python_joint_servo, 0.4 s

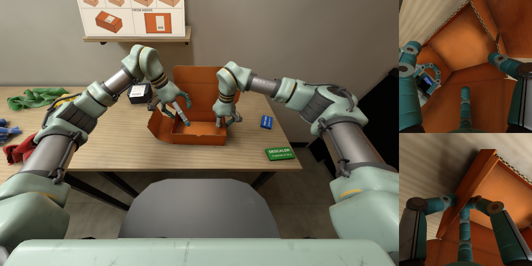R joints 85 25 -86 90 -131 112 120, 534 -102 56, 0 1 -100, 2 100 1, 6, tips 0 -23 143, 5 1 142, -4 0 142. L joints 76 28 -61 88 -126 114 103, 543 76 122, -4 -40 -91, 10 91 -41, 103, tips 0 49 146, 71 -41 147, -41 -24 147. Torso joints 267. Base. Head 0 50. Camera 104 0 518, 64 0 -77, 0 -100 0
right.servo_j([1.492, 0.432, -1.499, 1.569, -2.283, 1.953, 2.090])
right.gripper.move(0.006)
right.move_thumb(0.000, -0.023, 0.143)
right.move_index(0.005, 0.001, 0.142)
right.move_middle(-0.004, 0.000, 0.142)
left.servo_j([1.328, 0.488, -1.061, 1.528, -2.200, 1.985, 1.804])
left.gripper.move(0.103)
left.move_thumb(0.000, 0.049, 0.146)
left.move_index(0.071, -0.041, 0.147)
left.move_middle(-0.041, -0.024, 0.147)
torso.move(0.267)
base.move(0.000, 0.000, 0.000)
head.move(-0.001, 0.873)

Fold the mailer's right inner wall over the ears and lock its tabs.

right.servo_j([1.492, 0.429, -1.503, 1.567, -2.286, 1.954, 2.090])
right.gripper.move(0.025)
right.move_thumb(0.000, 0.001, 0.130)
right.move_index(-0.026, -0.015, 0.113)
right.move_middle(0.025, -0.014, 0.114)
left.servo_j([1.223, 0.506, -0.934, 1.593, -2.170, 1.898, 1.923])
left.gripper.move(0.098)
left.move_index(0.064, -0.037, 0.147)
left.move_middle(-0.041, -0.024, 0.146)
